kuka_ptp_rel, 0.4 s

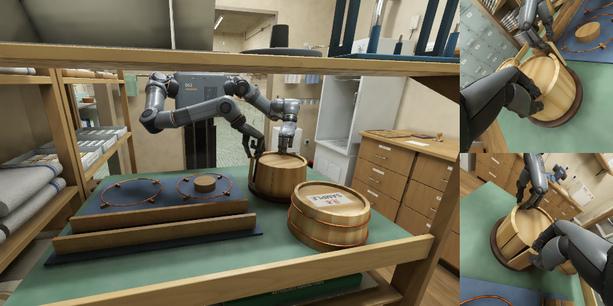R joints 56 15 -52 92 58 -69 -6, 534 163 955, 2 1 -100, 22 97 2, 6, tips 17 34 124, 24 55 125, 6 57 124, -14 43 57. L joints -14 56 9 131 63 -67 -4, 465 327 937, 3 -2 -100, -86 50 -3, 6, tips 16 -35 124, 24 -57 125, 6 -57 125, -14 -43 57. Torso joints 667. Base. Camera 1291 -102 1227, -93 21 -32, 21 98 1

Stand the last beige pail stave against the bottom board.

R: PTP_REL {A1 0.59, A2 -1.61, A3 -0.73, A4 -1.88, A5 -5.07, A6 -0.59, A7 8.68}
R: GRIP(0.0)
L: GRIP(0.0)
